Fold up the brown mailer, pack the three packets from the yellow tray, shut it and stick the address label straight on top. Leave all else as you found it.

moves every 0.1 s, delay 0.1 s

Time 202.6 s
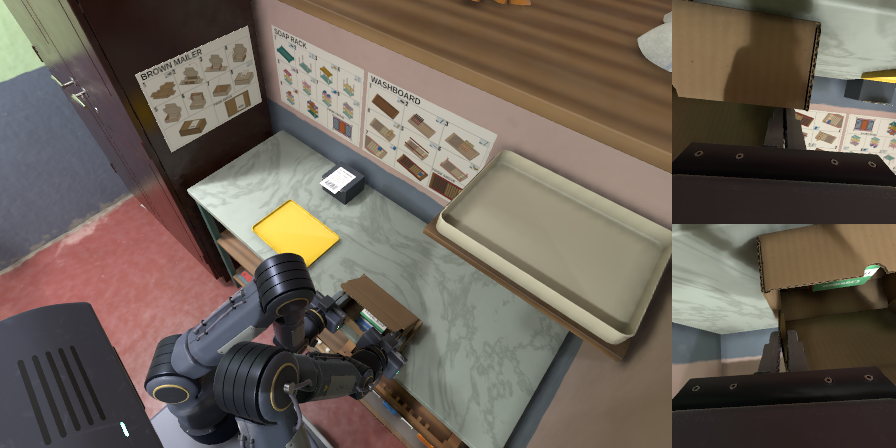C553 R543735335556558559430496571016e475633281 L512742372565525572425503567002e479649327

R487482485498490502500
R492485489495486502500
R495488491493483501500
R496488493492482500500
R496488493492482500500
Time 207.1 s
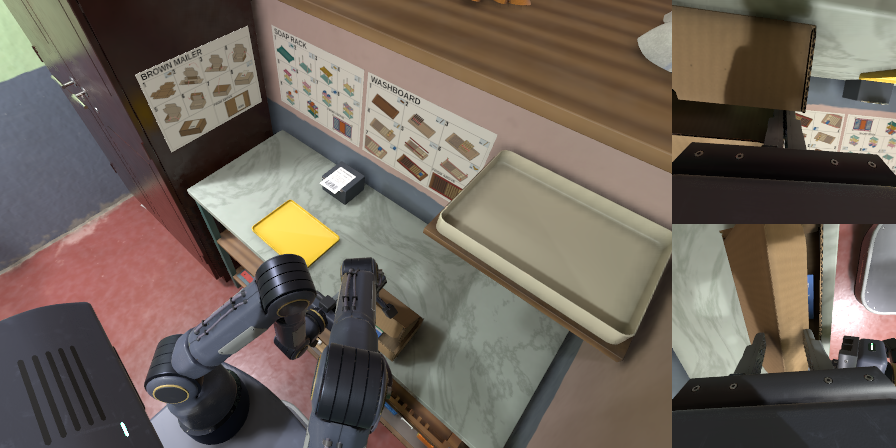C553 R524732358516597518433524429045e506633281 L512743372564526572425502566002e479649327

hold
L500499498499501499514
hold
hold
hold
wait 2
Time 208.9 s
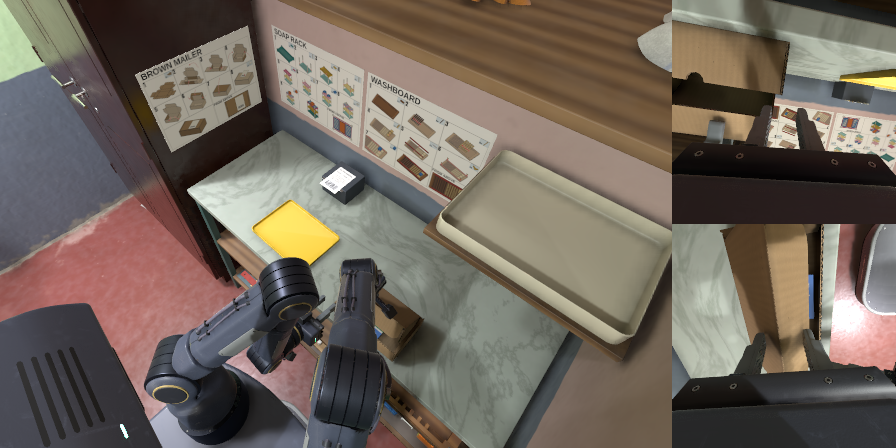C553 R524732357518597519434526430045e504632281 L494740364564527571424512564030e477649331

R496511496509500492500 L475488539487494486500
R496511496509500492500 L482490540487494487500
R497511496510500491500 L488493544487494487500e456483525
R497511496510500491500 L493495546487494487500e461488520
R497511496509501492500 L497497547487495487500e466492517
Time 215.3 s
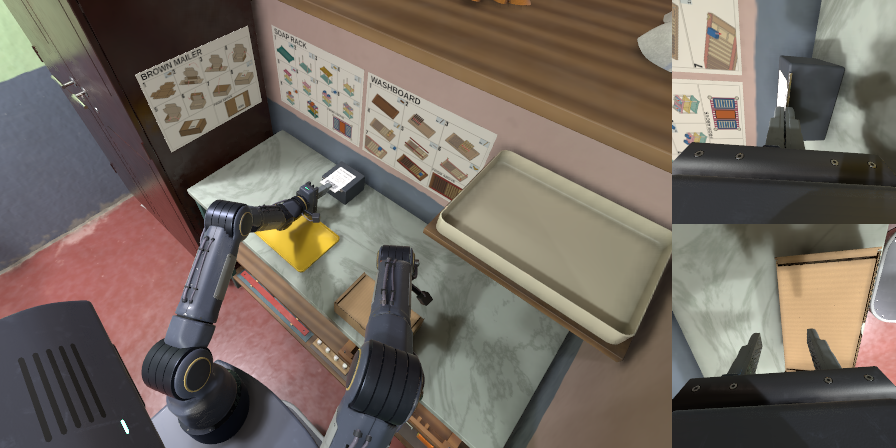C553 R543728363515597517435523427056e519638283 L496743476568514572490599490000e437676384

R502499498500502500460 L486489484504500496500
L483484481505500495500
R500500498500500500500 L481482476505500496500
R500500499500500500460 L480480469505500496500e489478492
R500499499500500500470 L488483459e494477490
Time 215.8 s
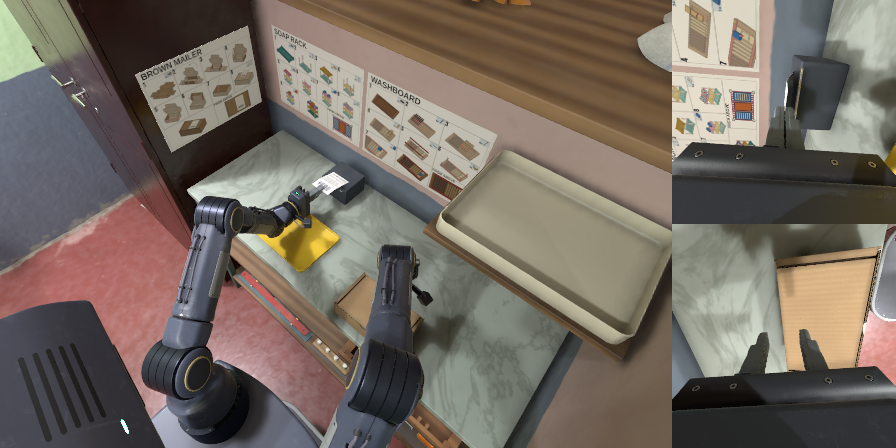C553 R544729363516597516434523429030e518639284 L489737468568505573497600496000e432670382

L499489451e499477488
L510494446e504480488
L515498444e508484489
L517499444500500501500e510487490
L517499444e512489490
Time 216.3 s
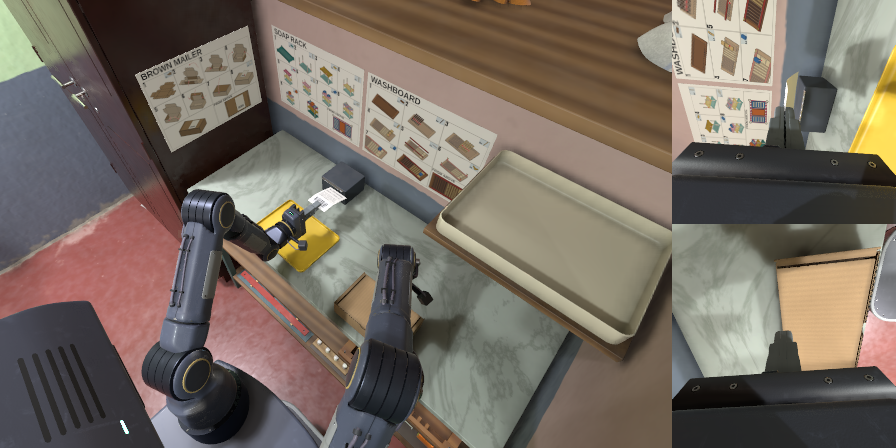C553 R544729363516597516434522429000e518639284 L489733443568502573499600499000e432659376

L516498445499501501500e513491490
L516499444
L517499443
L517500444499500500500
L517500444499500501500
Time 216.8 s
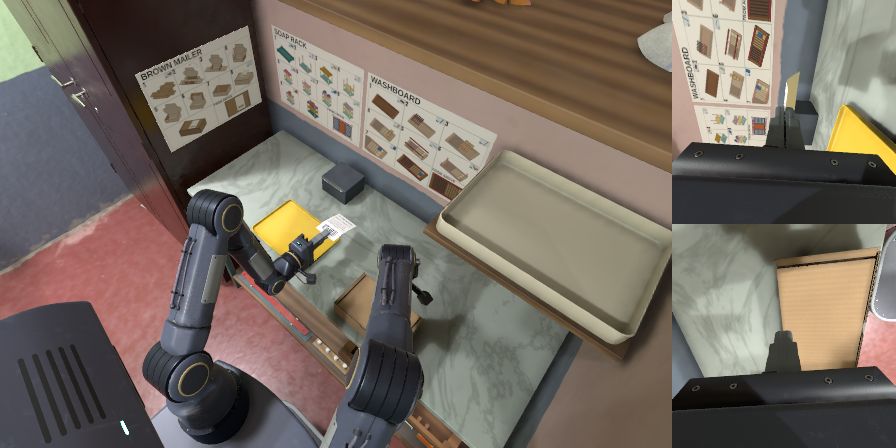C553 R544729363516597516434522429000e518639284 L496733414568504573498600497000e438654371

L516499445
L516499444e532506491
L515500446499500500500e534508489
L516500444499500501500
L517500446
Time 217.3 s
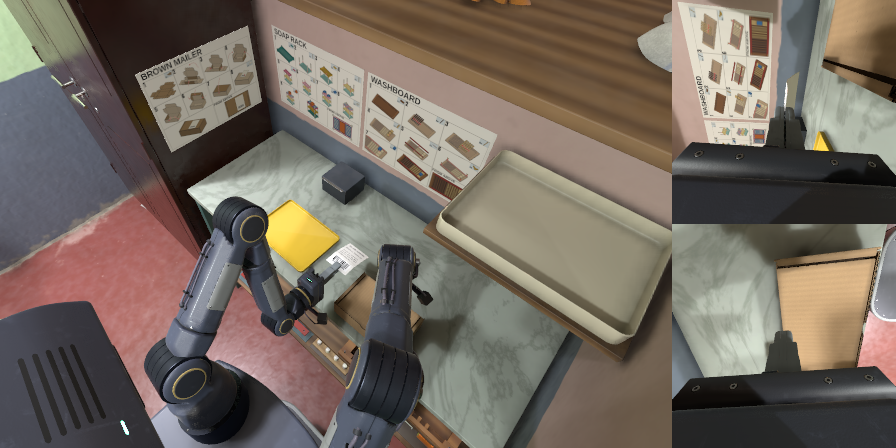C553 R544729363516597516434522429000e518639284 L505733385568506573496600496000e453656367

L520500449
L525500453499500500500
L529500460
L532501464
L533501467
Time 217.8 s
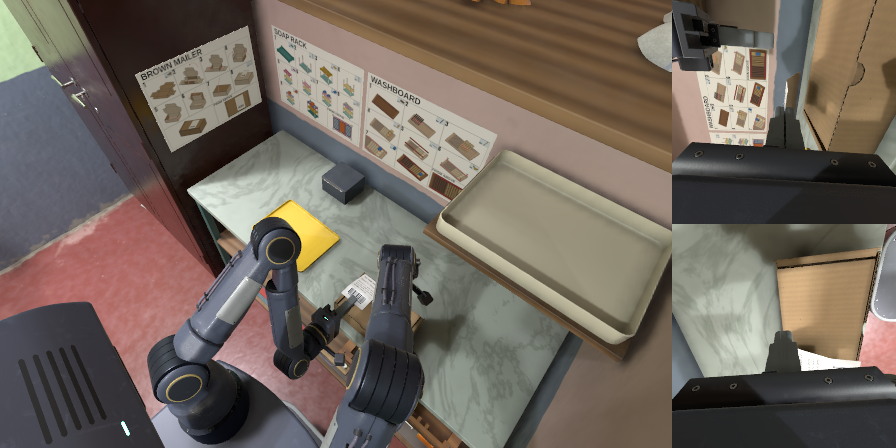C553 R544729363516597516434522429000e518639284 L518733357568507573495600494000e474664355

L531501470
L520500480
hold
hold
L499500500
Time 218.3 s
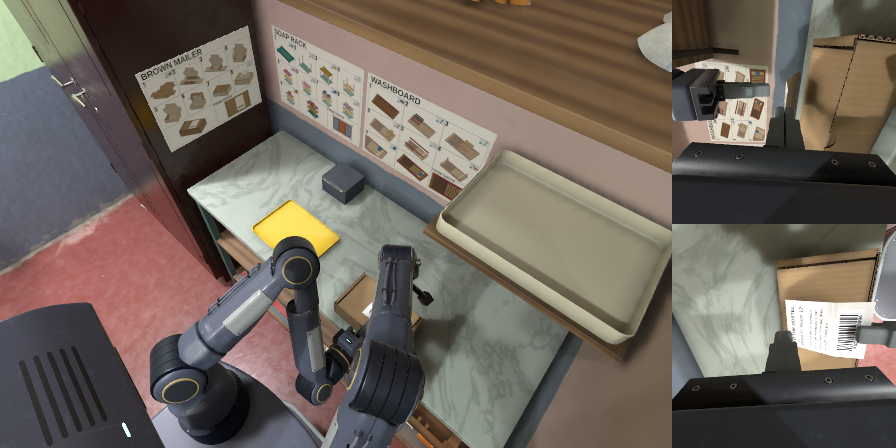C553 R544729363515597516434522429000e518639284 L529734347568507573495600494000e480667350

hold
hold
L499500500
R499499500
hold
L499499500
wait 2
R499508499 L499506499499500501500
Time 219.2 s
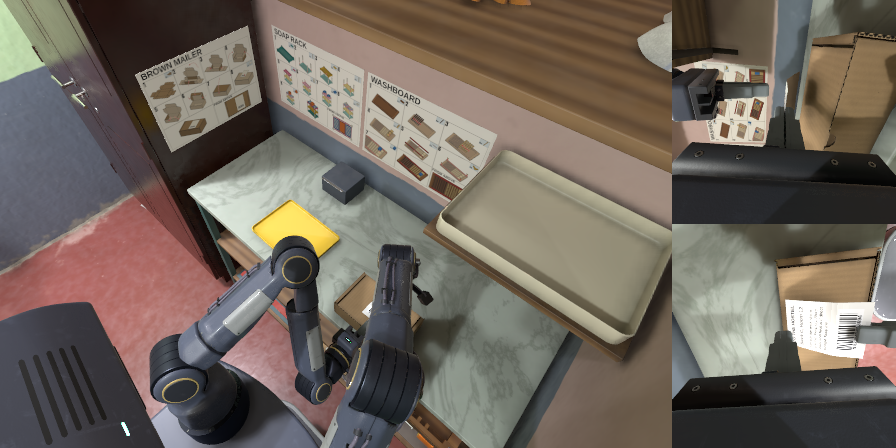C553 R544728363515597516434523429000e518639284 L529734348568507573495600494000e480667350

R499515499 L499512499498500502500
R500519500 L499514499497500504500
R500517500 L500512499496500505500
R499517499 L500511499493500507500
R499515499 L501509500491501508500
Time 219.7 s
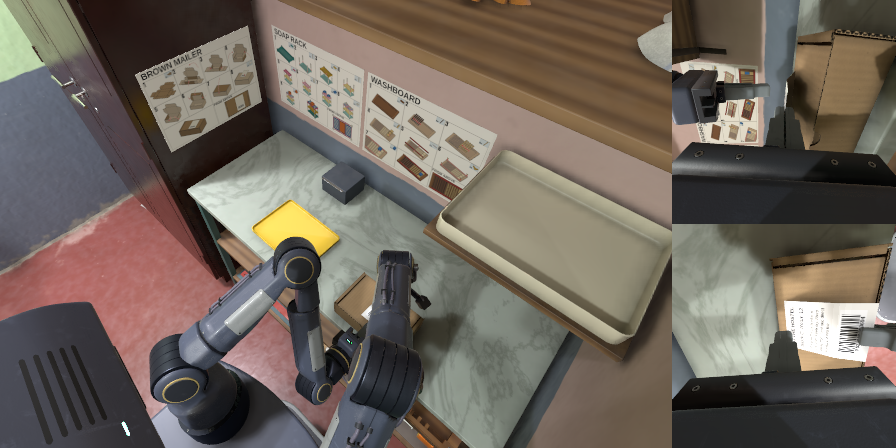C553 R544736364515597516434522429000e519641286 L529740347567514573490599490000e481669351

R499513499 L500504501493501505500
R499512499 L500501500497500502500
R500510499
R500508499
R500506499 L499499499
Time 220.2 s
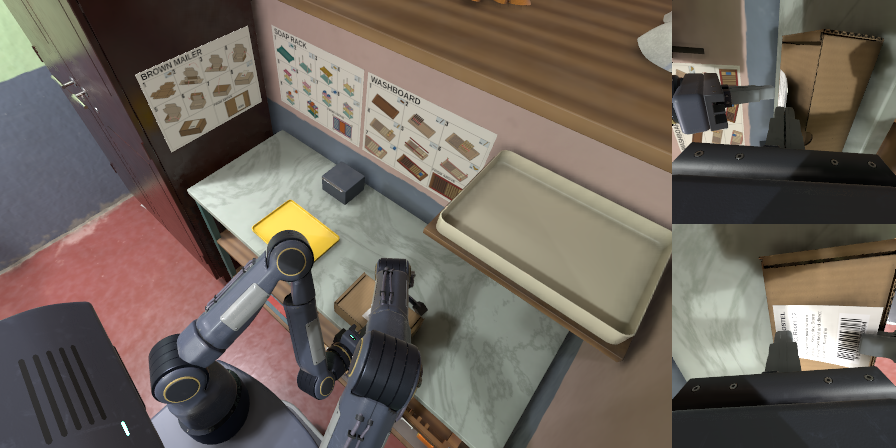C553 R544744363515597516434522429000e520644290 L529742348566526571482597481000e477666353

R499506499
R499507500
R499506500
R500505500
hold
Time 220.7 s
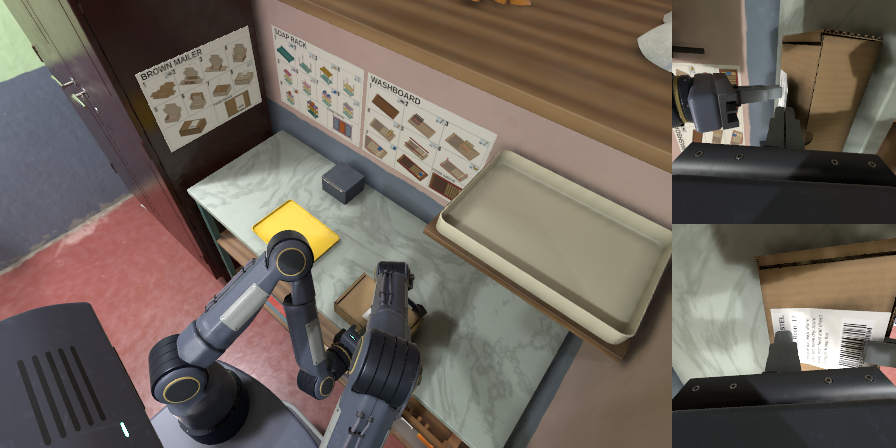C553 R544746363516597516434523429000e520645290 L529742348566526571482597481000e477666353

hold
L499500499500500500512
hold
L500499500
hold
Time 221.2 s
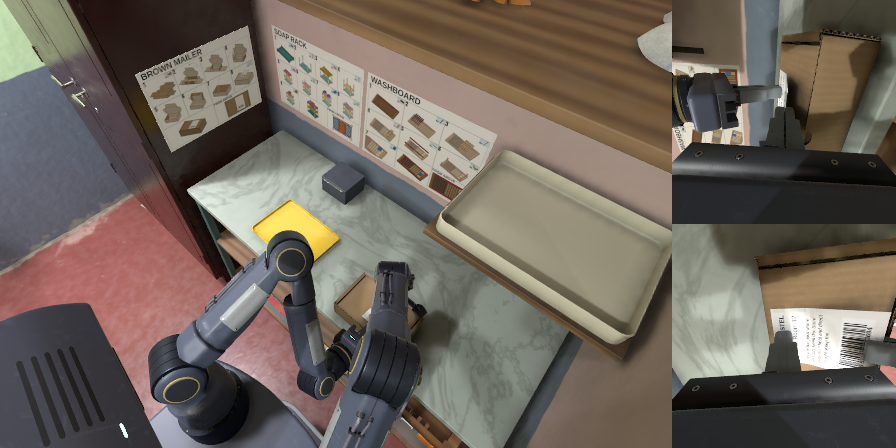C553 R544746363515597516434522429000e520645290 L529742348566526571482597481012e477666353

hold
L498499498
R499504499 L495498495500500501500
L491497490499500502500
L488495489498500502500
